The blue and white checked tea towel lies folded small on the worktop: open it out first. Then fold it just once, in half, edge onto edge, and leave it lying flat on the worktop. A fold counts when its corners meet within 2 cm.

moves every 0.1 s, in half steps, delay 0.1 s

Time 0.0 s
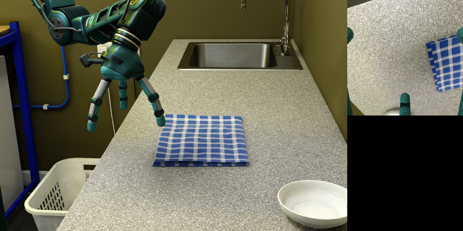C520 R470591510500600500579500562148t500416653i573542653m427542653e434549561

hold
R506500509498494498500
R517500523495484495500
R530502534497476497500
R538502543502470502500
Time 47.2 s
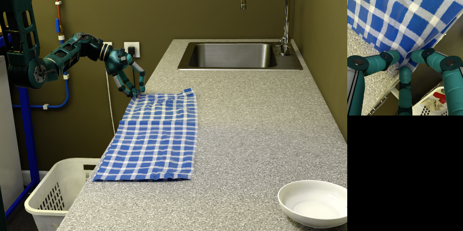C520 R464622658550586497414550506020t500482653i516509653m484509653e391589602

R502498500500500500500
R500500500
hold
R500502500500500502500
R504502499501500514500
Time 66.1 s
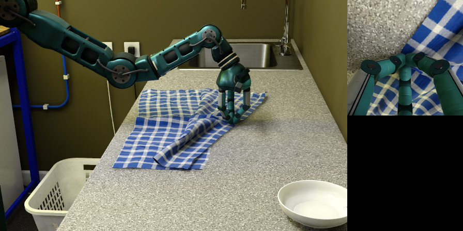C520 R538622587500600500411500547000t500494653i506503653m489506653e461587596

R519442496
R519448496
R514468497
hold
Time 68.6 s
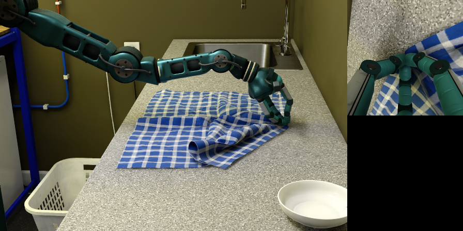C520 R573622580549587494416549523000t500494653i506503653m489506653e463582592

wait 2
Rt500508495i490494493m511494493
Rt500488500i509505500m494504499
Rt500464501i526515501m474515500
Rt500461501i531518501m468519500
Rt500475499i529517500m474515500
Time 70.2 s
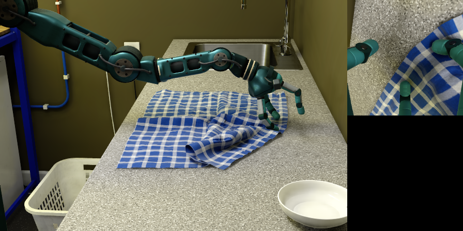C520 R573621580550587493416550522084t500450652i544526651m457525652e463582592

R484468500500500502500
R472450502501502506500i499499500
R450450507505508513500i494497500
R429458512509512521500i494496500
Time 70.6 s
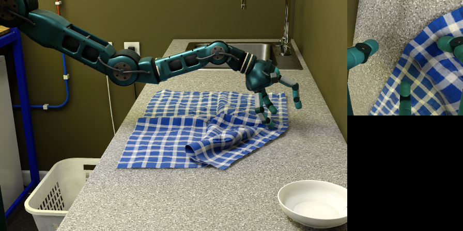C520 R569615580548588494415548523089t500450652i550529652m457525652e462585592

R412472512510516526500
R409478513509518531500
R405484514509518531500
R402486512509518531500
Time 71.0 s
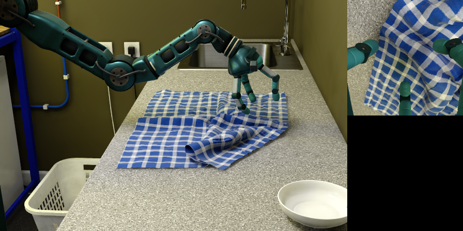C520 R550607583529595495412529536085t500450652i545526652m457525652e459590594

R400496513508518527500
R398506513507516521500
R398514513504514518500
R398516511504514518500
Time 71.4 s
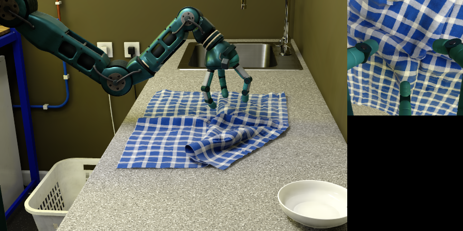C520 R528607585514599498413513548085t500450652i544526652m457525652e454596596

R402518512504516516500
R408518511501514514500
R420516510501512514500
R434512509503510512500
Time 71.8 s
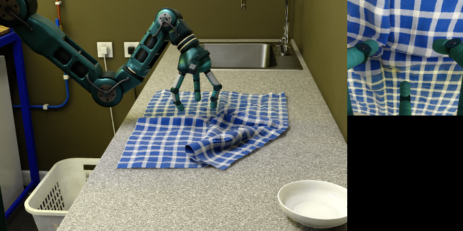C520 R510610587505600499417505556085t500450652i544526652m457525652e448602597

R456508506502506508500
R480504501
hold
hold
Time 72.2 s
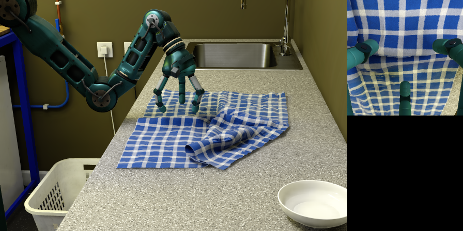C520 R500612588500600500420500560085t500450652i544526652m457525652e444606598

hold
R492516500
R485534499
R484538500
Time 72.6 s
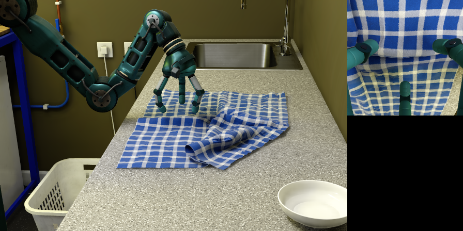C520 R499614588500600500420500560085t500450652i544526652m457525652e442608598

R489532498
R494528499
R498526498
R498524500
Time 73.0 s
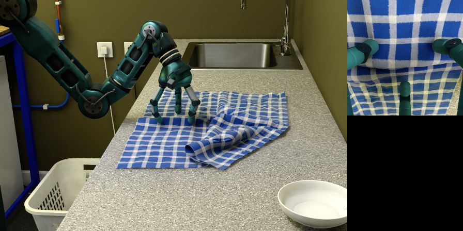C520 R497621588500600500420500560085t500450652i544526652m457525652e437611598

R498522500
hold
R500504500
Ri499500500
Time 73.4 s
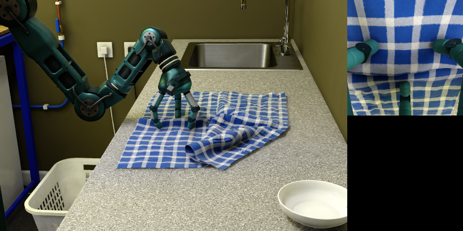C520 R497624588500600500420500560084t500450652i544526652m457525652e436612598

hold
Rt500497500i502501500m497502500
Rt500491500i508504500m491505500
Rt500486500i514508500m485509500
Rt500484500i521512500m479512499
Rt500486500i524514498m476514497
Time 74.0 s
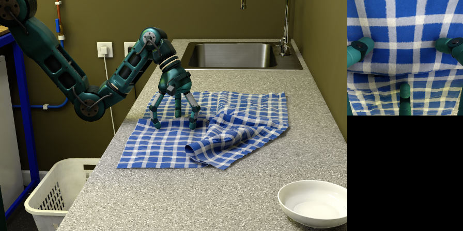C520 R497624588500600500420500560107t500438652i553531652m446531652e436612598

Rt500485500i525514495m476514495
R500502500t500483500i518511496m490506500
Rt500487499i503502501m500500502
Rt500492498i494497503m505497503
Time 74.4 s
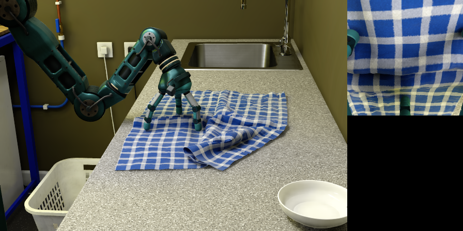C520 R497624588500600500420500560148t500417653i582547648m422545650e435613598

R500504500i492495504
Rm502499501
R500502500t500501501m502499501
Rt500503501i497498501m503498501
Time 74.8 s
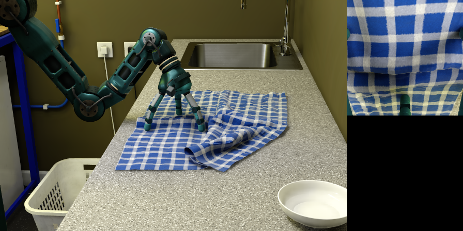C520 R497625588500600500420500560148t500413651i575543652m425543652e435613598

R498502500t500503501
R496502501t500503501i497498501m503498501
R490504502t500502501i497498501m502499501
R484504502t500502501
R478504503t500502501
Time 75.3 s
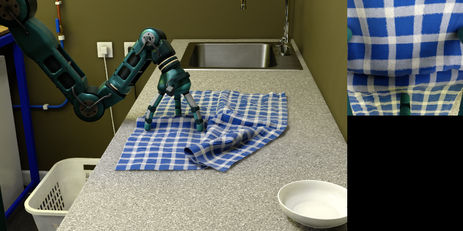C520 R496625588500600500420500560148t500415652i573542652m427542652e435613598

R474504504t500502501
R470504505
R470504505i500500501
R472504504m501499501
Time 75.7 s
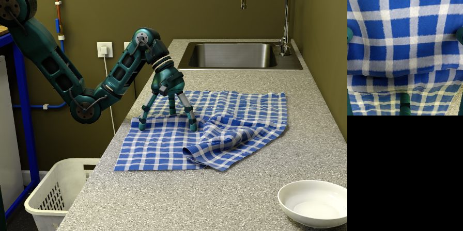C520 R491624589500600500420500560148t500416653i572541653m427542652e431615598

R476504503
R482504502
R486504501i499500500
hold
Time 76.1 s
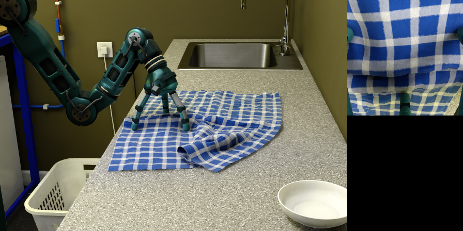C520 R487624589500600500420500560148t500416653i573542653m427542653e429616599

hold
hold
hold
R497480503499500496500
R496460501498500490500
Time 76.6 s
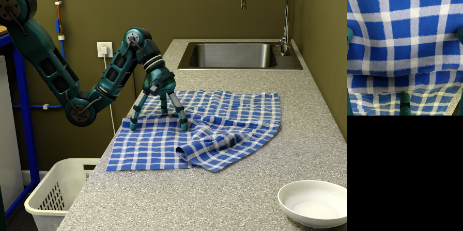C520 R486623589501600500420501560148t500416653i573542653m428542653e429616599

R498466500t500499500m500500499
Ri501500500
hold
Rm499501500
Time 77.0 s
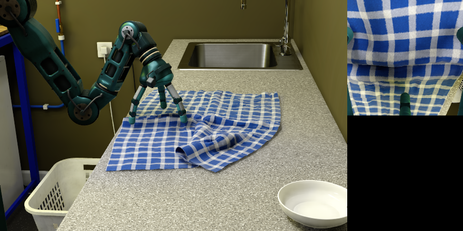C520 R485619589505600499420504560148t500416653i573542653m428542652e430616599

R503498497t500503500i497498500m503498500
R519486483500502498500t500509500i492496500m508495501
R538472467499504496500t500511500i490494500m511494500
R553460453499504494500t500510499i491495499m510494499
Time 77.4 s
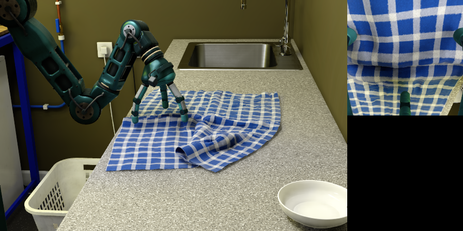C520 R488617587505600499420505560138t500422653i567539653m434538653e432615598

R561456445499504494500t500507499i491495499m509495499
R561456437t500506500i491495500m510494500
R559462427497504497500t500506500i490494500m511494500
R551476417498504500500t500507500i489494500m511494500
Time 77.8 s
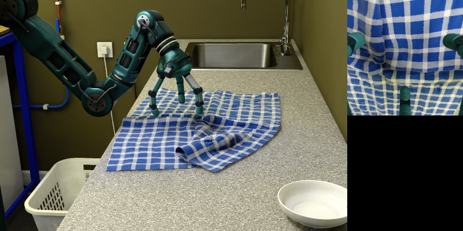C520 R502607573508600498422508563109t500433653i554531653m448530652e445605590

R545490408500504502500t500508500i490494500m511494500
R541498402503504503500t500508500i490494500m511494500
R539500403501504504500t500508500i490494500m510494500
R539500403501504504500t500509500i490494500m510494500
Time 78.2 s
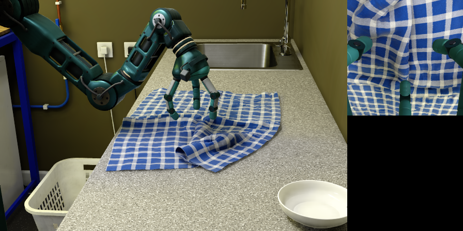C520 R510606556505600499424505565086t500442653i543525652m460523652e450599582

R538500405501504504500t500509500i490494500m510494500
R538500405501504504500t500511500i490494500m510494500
R538502405501504504500t500512500i489494500m509495500
R537508410500504502500t500512500i495497500m504498500
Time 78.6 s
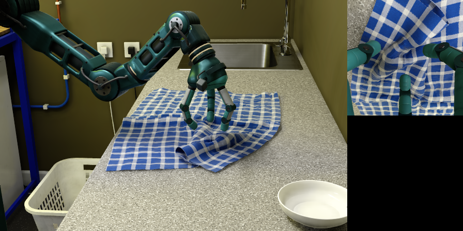C520 R519606533500600500426500567055t500457653i529517653m473516652e456585567

R533516421t500512500i495497500m503498500
R525524439500502500500t500506500i499499500m501499500
R516528455t500503499i493496498m507496498
R509520477t500502500i499499500m501500500
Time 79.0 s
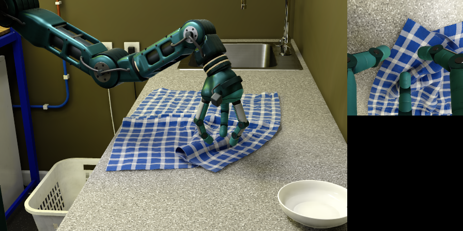C520 R524611519499600501427498568042t500467652i524514652m477513652e458575560

R503508493t500502500i499499500m501500500
Rt500506498i495497498m505497498
Rt500503500i501501500m499501500
R500502502t500502499i498499499m502499499
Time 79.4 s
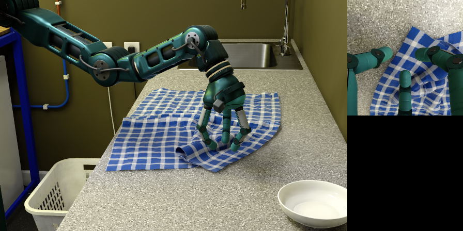C520 R525612518500600501427499568034t500472651i521512651m480512651e457575560

R500518500t500498501i502501501m497502501
R500536498t500500501i502501501m497502501
R500540498
R500534498i502501501
